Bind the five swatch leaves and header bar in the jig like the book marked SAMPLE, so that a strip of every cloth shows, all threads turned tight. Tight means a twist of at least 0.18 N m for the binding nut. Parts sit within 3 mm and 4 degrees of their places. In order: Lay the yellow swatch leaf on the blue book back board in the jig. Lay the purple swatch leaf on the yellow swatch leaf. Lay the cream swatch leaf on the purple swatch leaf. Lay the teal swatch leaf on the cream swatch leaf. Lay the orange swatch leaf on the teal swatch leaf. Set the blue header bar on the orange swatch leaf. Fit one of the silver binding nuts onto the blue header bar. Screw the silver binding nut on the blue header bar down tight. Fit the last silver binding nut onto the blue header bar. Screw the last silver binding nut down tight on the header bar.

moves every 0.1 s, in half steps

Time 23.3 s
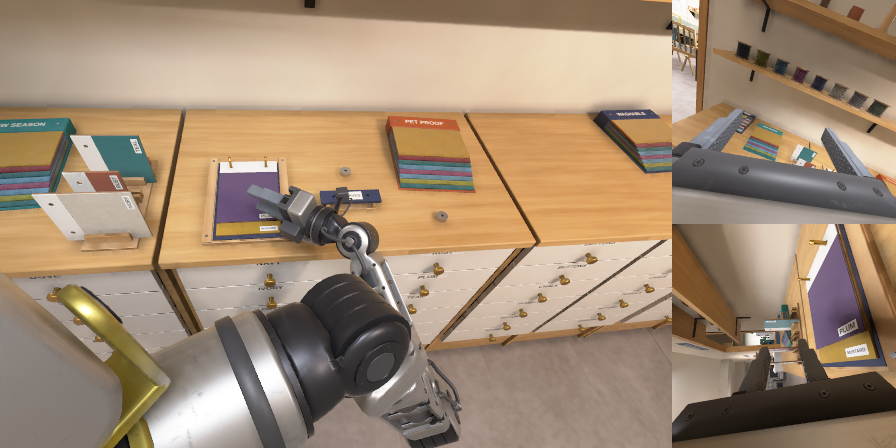C552 R473628366413515547526595518039e550648278 L367543288469507595594486531110e345593209

R448482489535466477500
R448482489537466476500
R449482488537464476500
R449484488535464477500
R449484488535464477500
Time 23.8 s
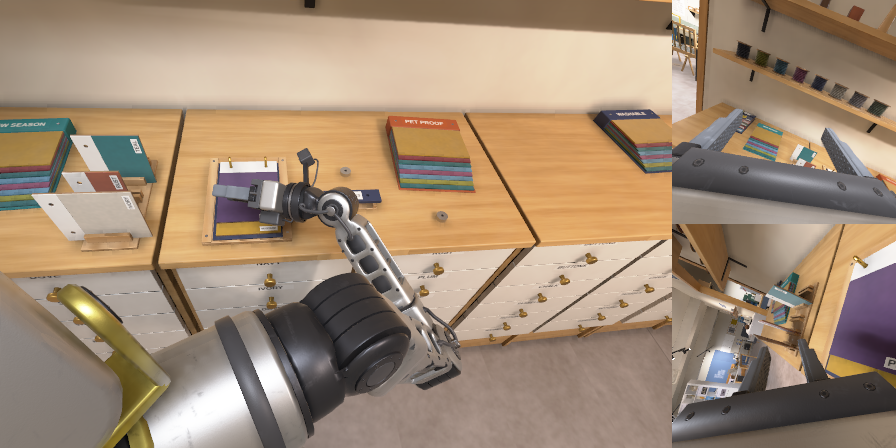C552 R459624363406523523533576557039e554644299 L367543288469507595594486531110e345593209

R449484488535466477500
R451484488535466477500
R452484490535466477497
R454484491535464477500
R454486491535464477500
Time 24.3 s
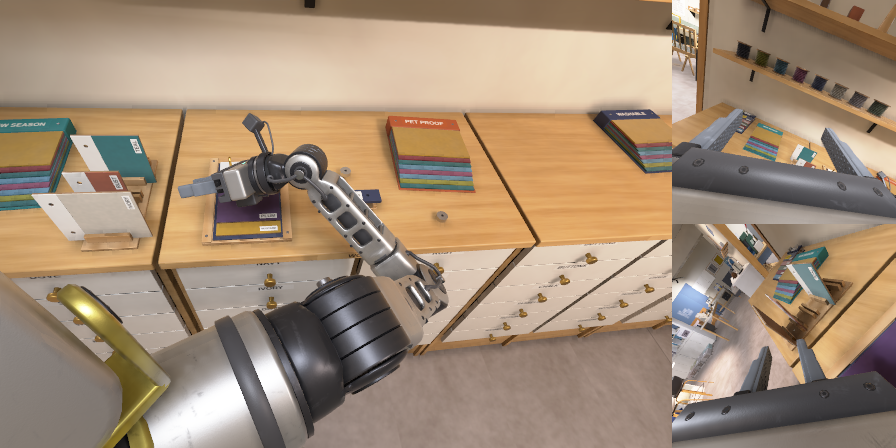C552 R446620360408540503522545586036e550636323 L367543288469507595594486531110e345593209

R454486491535466477500
R452484492535466477500
R454484491535464477500
R457484492533466477500
R459486494532468479500
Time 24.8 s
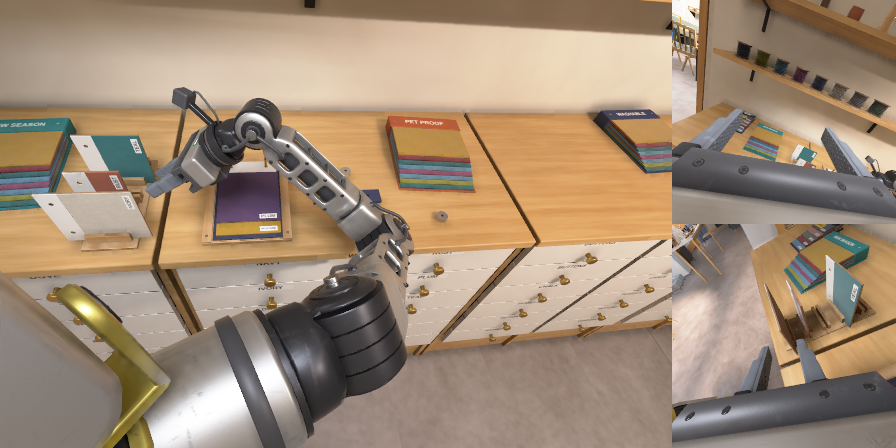C552 R434616358421560491499512599036e535626342 L367543288469507595594486531110e345593209

R466488494527474483500
R476492496519482487500
R487496497511490493500
R494498500
R498498500502498500500
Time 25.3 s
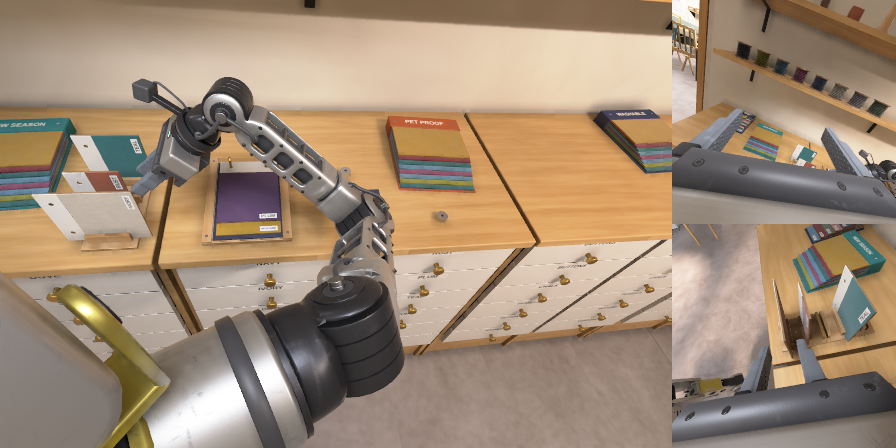C552 R429615357427568490487500599036e525621348 L367543288469507595594486531110e345593209

hold
hold
hold
R487514499
R474528496
R461538493
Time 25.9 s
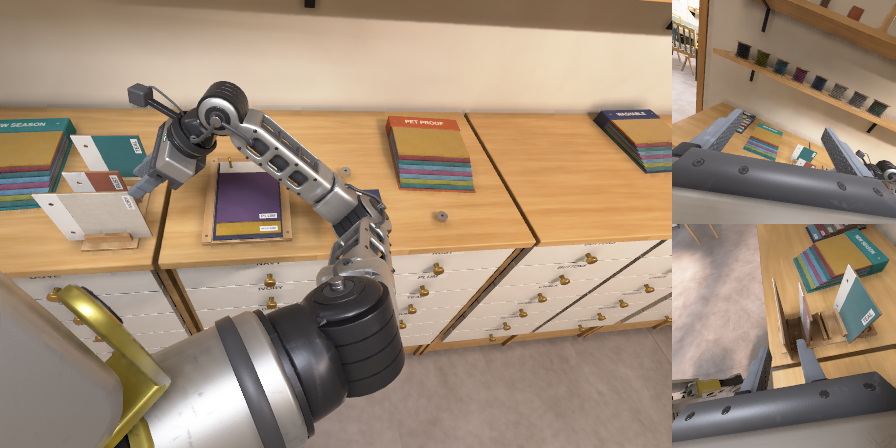C552 R427617357427568490486500599036e524622348 L367543288469507595594486531110e345593209

R457540492
R464534495
R476524496500500500464
R489512499
hold
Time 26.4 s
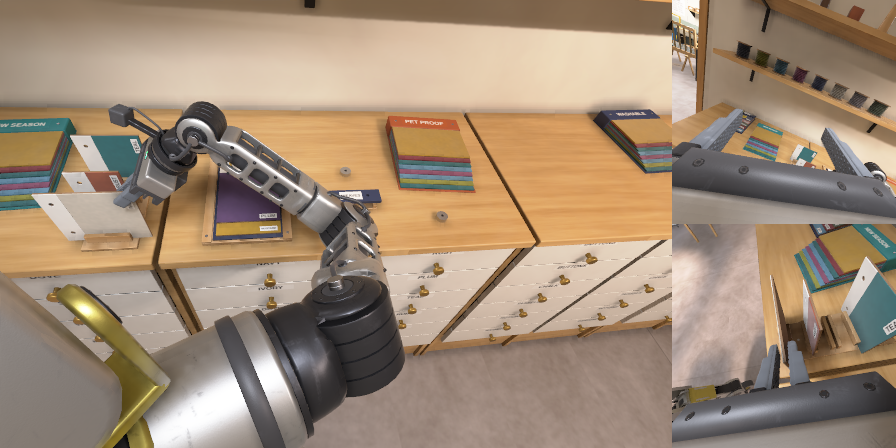C552 R419625356428568490486500599004e519625346 L367543288469507595594486531110e345593209

hold
R500496500
R504478501
R513458503e498488509
R534440506493506506500e514488507
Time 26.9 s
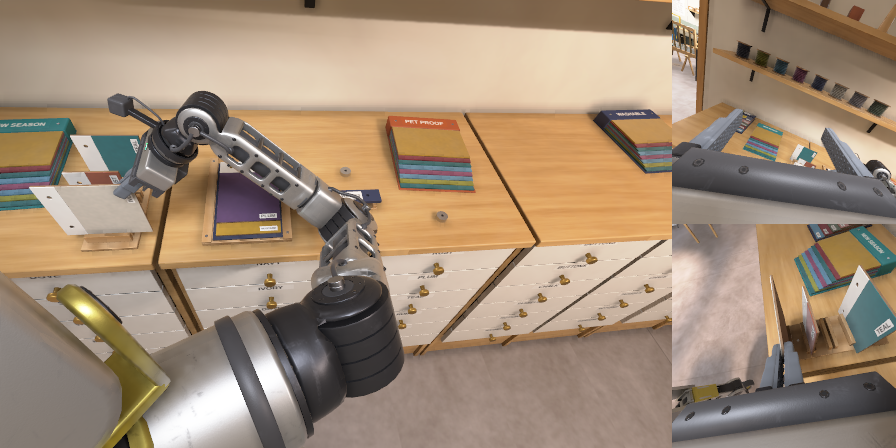C552 R421619356427568490487501599004e518624347 L367543288469507595594486531110e345593209

R554432509484514510500
R577446511475524517500
R592466514466530521500
R597478516463534524500
R594480519461534524500e596520440
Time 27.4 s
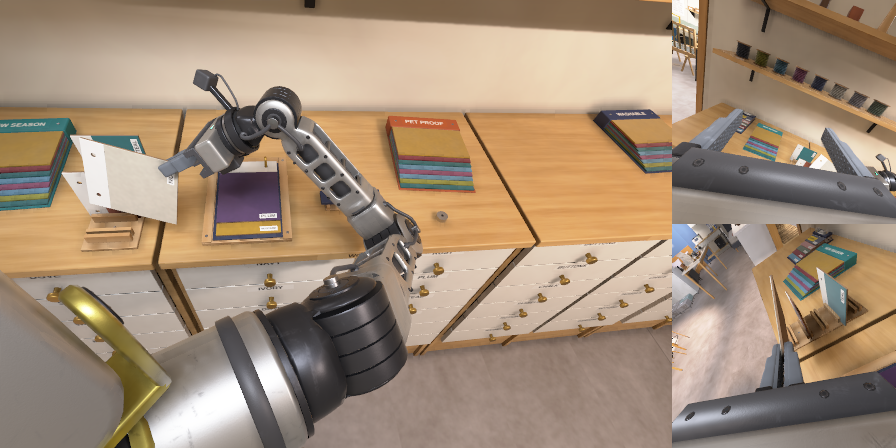C552 R443608360414551494509527596004e538625341 L367543288470507595594486531110e345593209

R587484519460532523500e582522434
R579492519462532522500e568526429
R568502522463534524500
R558508524461536524500
R548518525461534524500
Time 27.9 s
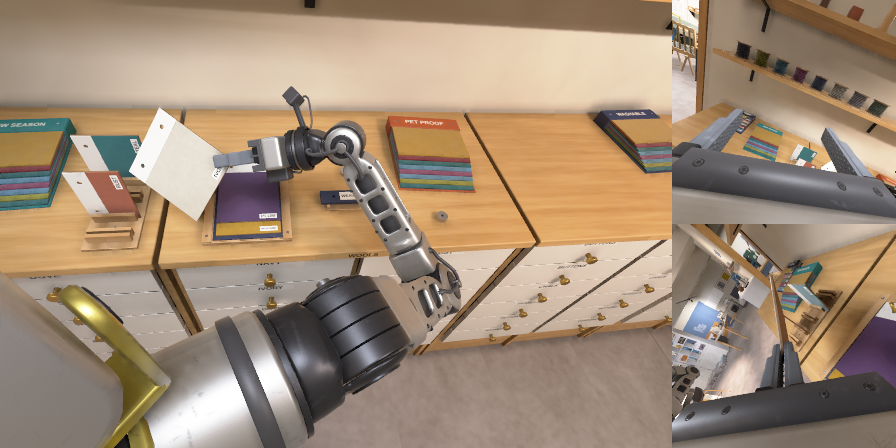C552 R462607365405531508526562574004e554632322 L367543288470507595594486531110e345593209

R539526525461534524500
R532532527460534523500
R526536528462534522500
R521540528463534524500
R521542528463534524500
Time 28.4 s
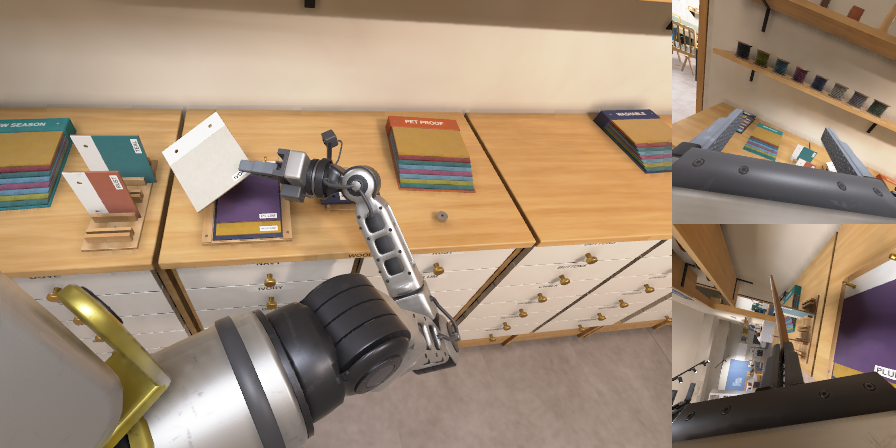C552 R470616372406516529527588538004e554643304 L367543288469507595594486531110e345593209

R523540527462534522500
R525540527462534522500e475526444
R525542527463534524500
R523542527463534524500
R523540525464532522500
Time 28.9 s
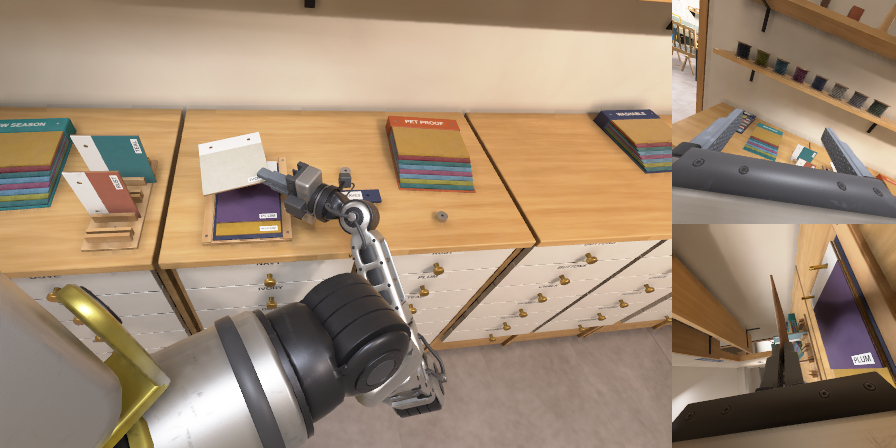C552 R477627379416511553512599498004e547650289 L367543288469507595594486531110e345593209

R520538522468528519500
R514536515477520514500
R508532508487510507500
R503522503497504503500
hold
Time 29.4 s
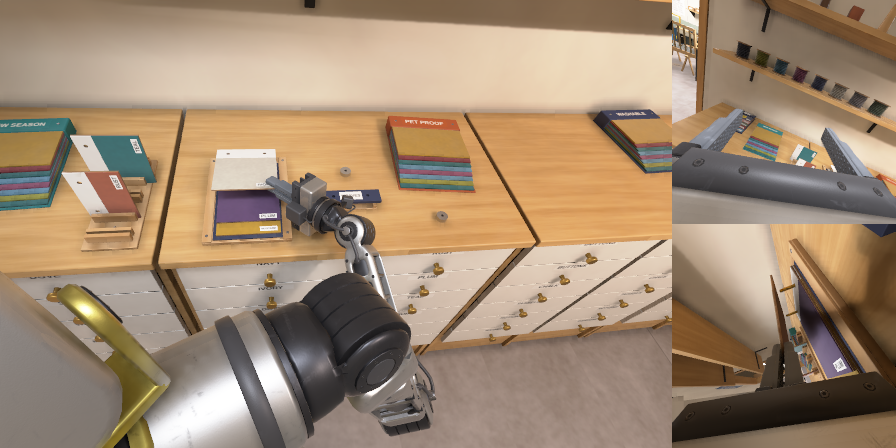C552 R479635382423512562502599483004e543652283 L367543288469507595594486531110e345593209

R500502500500500500500
hold
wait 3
R500502500
R500506500
R502510500
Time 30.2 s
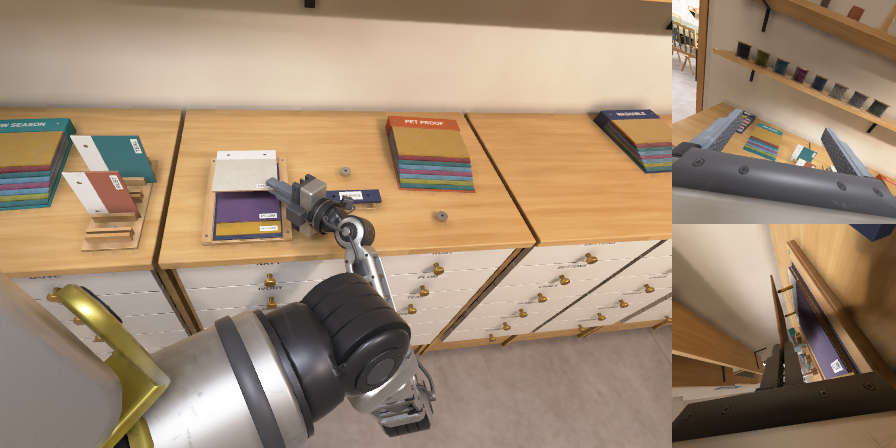C552 R480636382422513562502599483004e542652283 L367543288469507595594486531110e345593209

R502510500
R500510500
R500512500
R500512500496502501500
R500512500494502500500
